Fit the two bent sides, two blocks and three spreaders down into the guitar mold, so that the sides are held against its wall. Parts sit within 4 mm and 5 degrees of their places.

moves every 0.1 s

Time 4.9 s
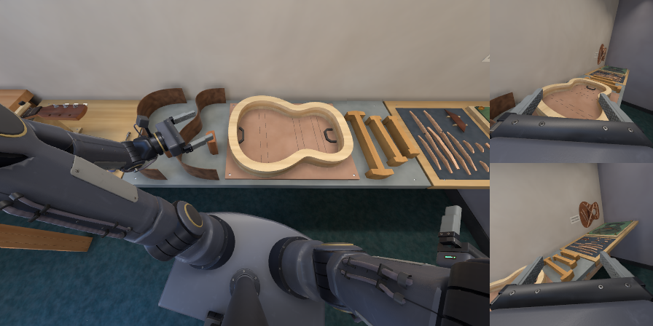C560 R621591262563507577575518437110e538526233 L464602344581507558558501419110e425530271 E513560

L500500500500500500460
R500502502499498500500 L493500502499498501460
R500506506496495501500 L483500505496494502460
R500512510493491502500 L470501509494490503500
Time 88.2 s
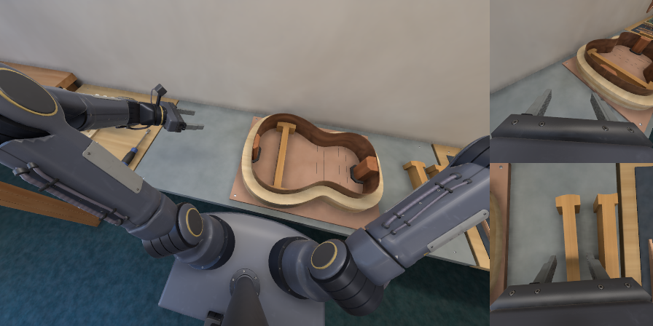C560 R681654307506593537599500483058e609562282 L452620366570557543552500415076e423533284 E513560

R500518504
R500516503
R500511502500500500500
R499506501
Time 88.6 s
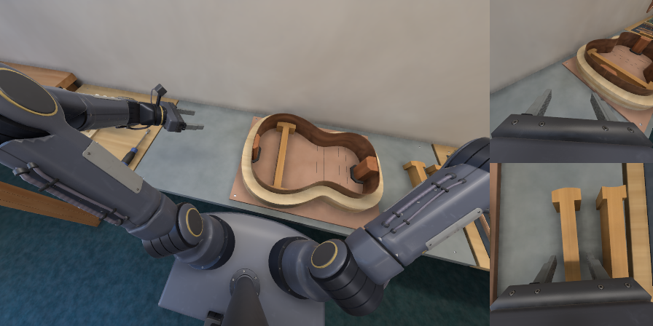C560 R681661309506593537599500483058e610566284 L452620366570557543552500415076e423533284 E513560

hold
hold
hold
R500498499500500500460
R500499499500500500460
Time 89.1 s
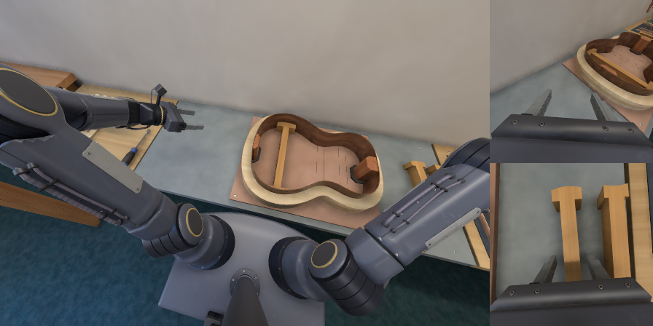C560 R681662309506593537599500483058e611566284 L452620366570557543552500415076e423533284 E513560

R500499499500500500460
R499499499500500500460
R499499500500500500462
R499499500
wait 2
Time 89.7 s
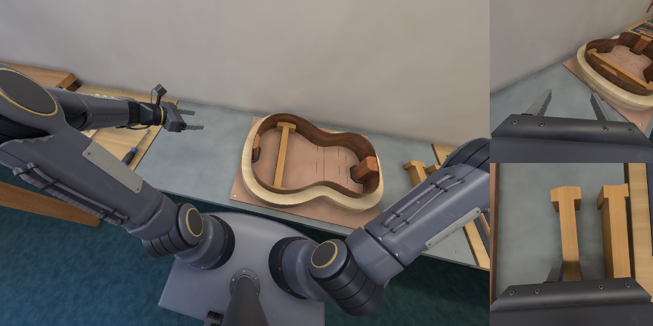C560 R681662309506593537599500483028e611566284 L452620366570557543552500415076e423533284 E513560

R499492499
R499480499
R497465500
R490452503e480475498
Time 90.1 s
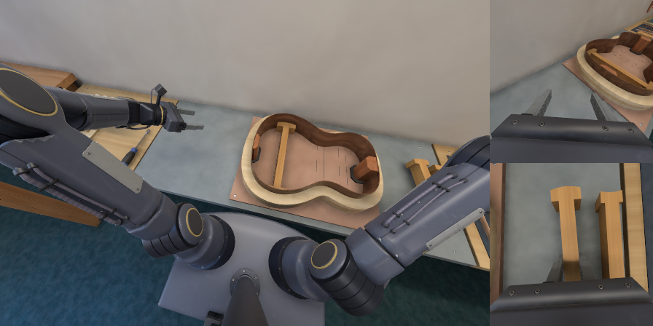C560 R681655309506593537599500483028e608563283 L452620366570557543552500415076e423533284 E513560

R478452506
R464461512499500500500
R454472515
R449477517
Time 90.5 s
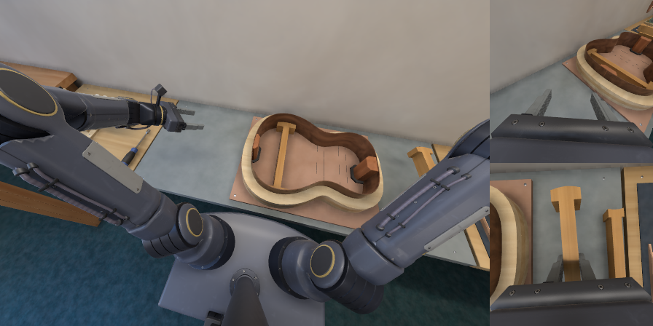C560 R668639314507593536599500483028e595549282 L452620366570557543552500415076e423533284 E513560

R447480517
R446481517499501501500
R447482517
R447483518499501500500e460481492
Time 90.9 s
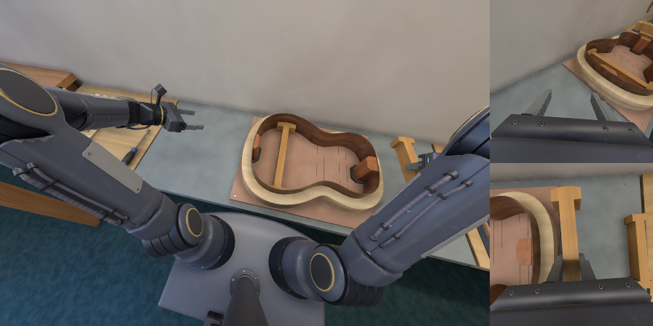C560 R647632321507594535598500482028e579538277 L452620366570557543552500415076e423533284 E513560

R446484518499501500500
R447485518499501500500
R447486518499502501500
R446487518499502501500
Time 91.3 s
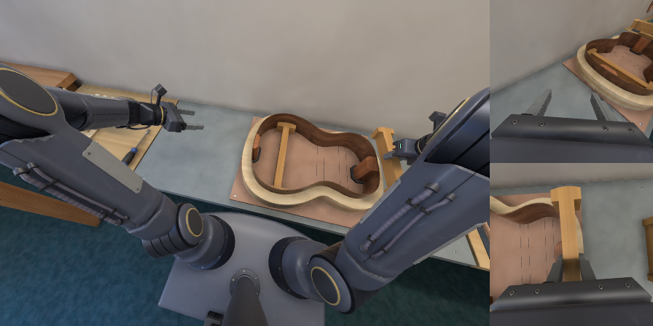C560 R628627327507594533598499480028e563532273 L452620366570557543552500415076e423533284 E513560

R450490516499502500500
R458496514
R473504509500501501500
R487512504
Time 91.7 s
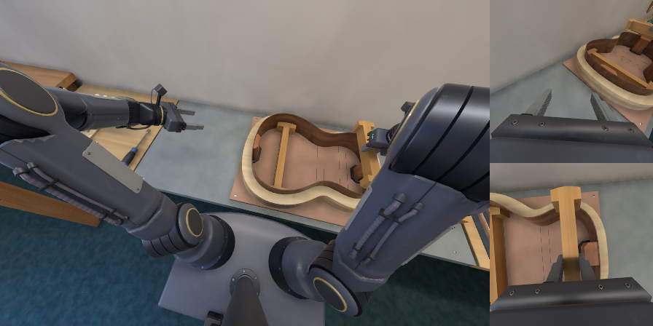C560 R609625334508594532597500477028e551531272 L452620366570557543552500415076e424533284 E513560

R496513500
R500508499500500500500
hold
hold
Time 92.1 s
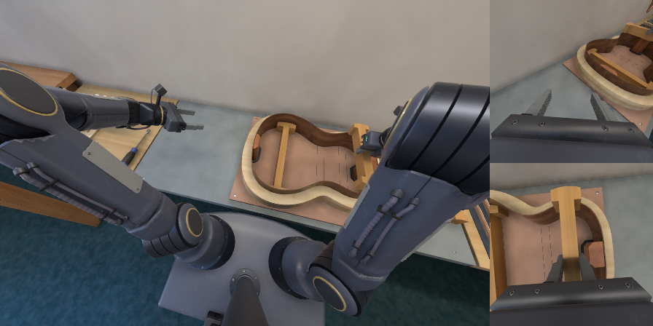C560 R607629334508595532597500477028e551531274 L452620366570557543552500415076e423533284 E513560

R500498498
R501500498
R501504498
R501508498
R500510498
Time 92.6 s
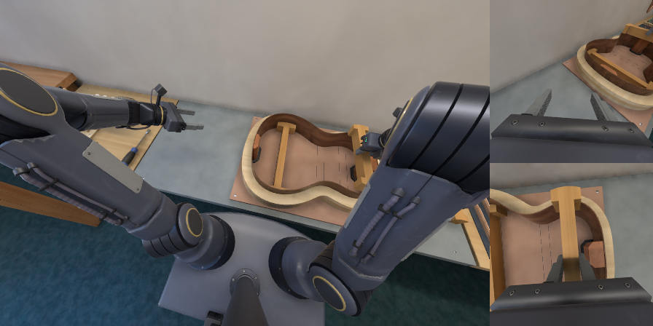C560 R608630334508595532597500477028e552532275 L452620366570557543552500415076e423533284 E513560

R500509499
R501505501
R501502502500499500500
R501500502
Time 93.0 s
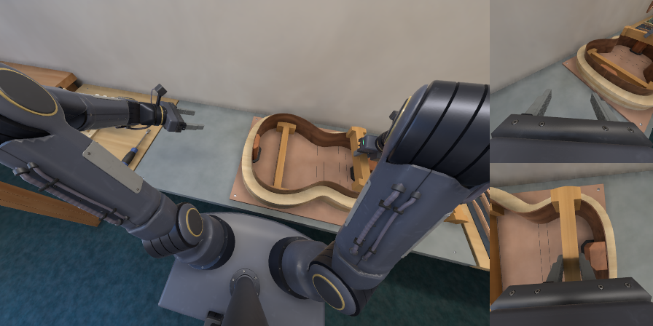C560 R608633335507595532597500477028e553533276 L452620366570557543552500415076e423533284 E513560

R500500501501500499500
R500501499502500499500
R500503498503500499500
R500504498503500500500
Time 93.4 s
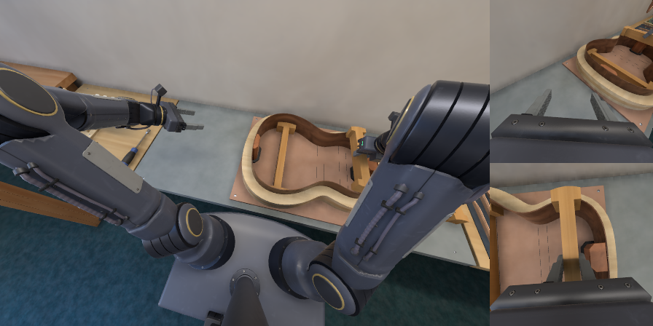C560 R608634335508594534597499477028e554532276 L452620366570557543552500415076e424533284 E513560

R500506498503500500500
R500508498
R500508497
hold
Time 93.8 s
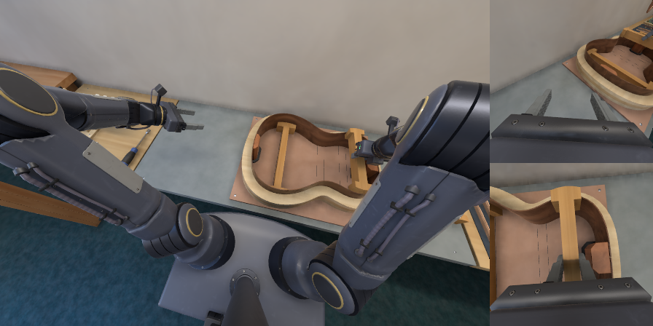C560 R608638334508593536597500477028e557532276 L452620366570557543552500415076e423533284 E513560

hold
hold
R499509499
R499520500500501500500
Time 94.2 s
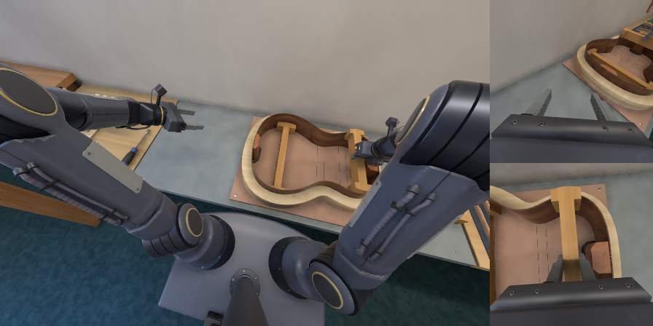C560 R608638334509593536597500477028e557533276 L452620366570557543552500415076e423533284 E513560

R500530499
R500532499
R500531498
R500527498
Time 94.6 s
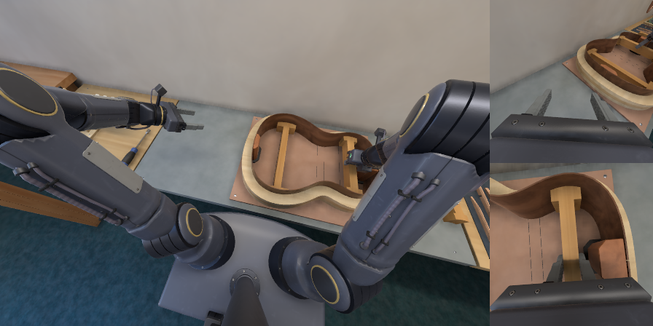C560 R608653335509593536597500476028e564537282 L452620366570557543552500415076e423533284 E513560

R500519498
R500512498
R500505499
hold
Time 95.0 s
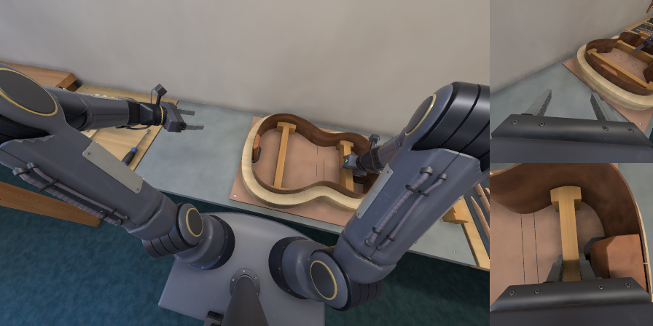C560 R608659334509593536597500476028e569539285 L452620366570557543552500415076e423533284 E513560

hold
hold
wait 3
R501500499
hold
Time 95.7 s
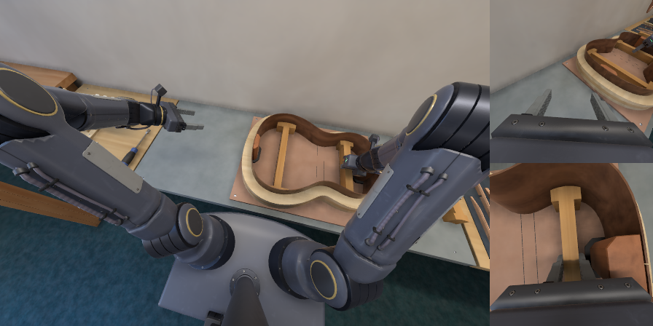C560 R608659334509593536597500476028e570539285 L452620366570557543552500415076e423533284 E513560

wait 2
E498499
E484490
E462477
E446467
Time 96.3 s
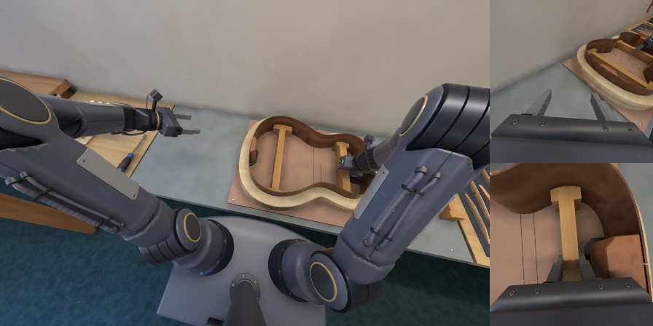C559 R603659339507593536598500481028e567540288 L446621363568557546556500417076e421534280 E511558

E447469
hold
hold
hold
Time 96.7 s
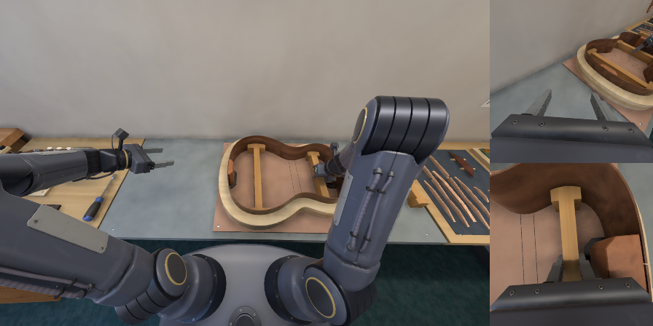C553 R582662354500593537600500499028e556542297 L423623350558557557570500429076e413536264 E500552

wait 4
R500499499
hold
hold
hold
R501499499500500500511
hold
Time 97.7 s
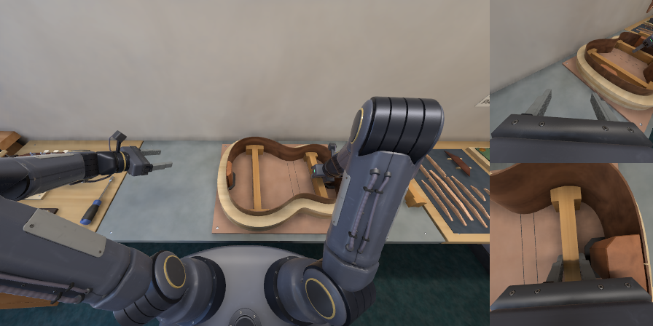C552 R581662354500593537600500500028e555542297 L422623349558557558571500429076e413536263 E500552

hold
hold
R500500499
hold
R500496499
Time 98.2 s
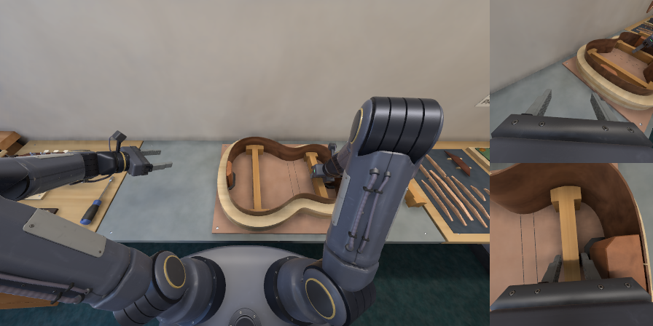C552 R581662354500593537600500500039e555542297 L422623349558557558571500429076e413536263 E500552

R500484499
R500470499
R500456499
R504448499
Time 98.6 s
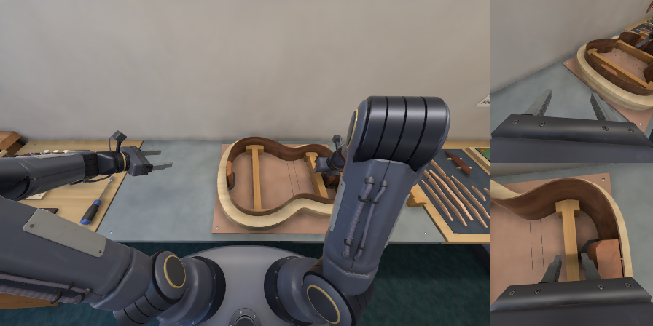C552 R581648354500593537600500500039e549538291 L422623349558557558571500429076e413536263 E500552

R515449499501500500500
R530459498502500500500
R546475497504499500500
R555491496505499500500
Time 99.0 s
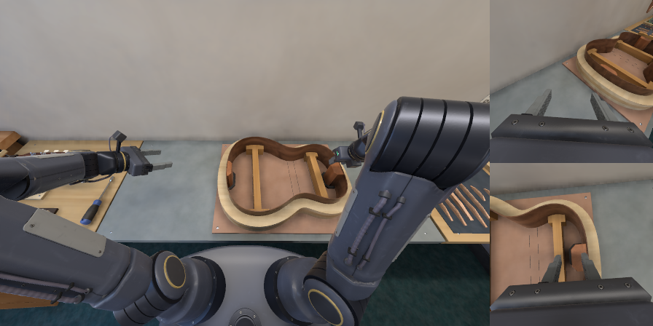C552 R594634354500591541600500500039e551534283 L422623349558557558571500429076e413536263 E500552

R559498495505500500500
R559499495505500500500
R558499495505500500500
R558499495505500500500
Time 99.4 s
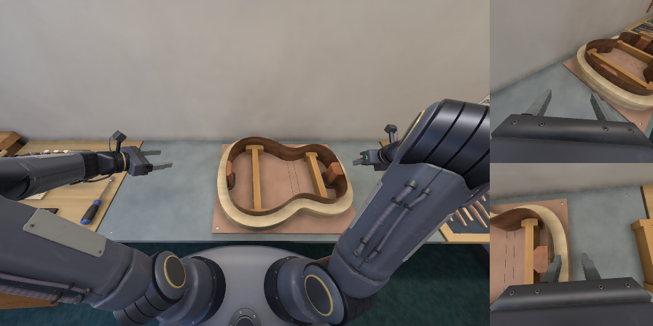C552 R618634352500588547600500501039e566537285 L422623349558557558571500429076e413536263 E500552

R559499495505500500500
R559499495505500500500
R559499495505500500500
R559498495505499499500
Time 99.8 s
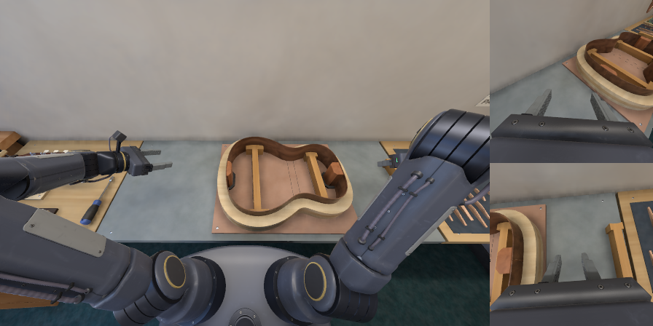C552 R639634351499586552600501501039e579544291 L422623349558557558571500429076e413536263 E500552

R558499495505500499500e534528514
R558499495506500500500e536532513
R557499495506500500500
R556502495505500500500
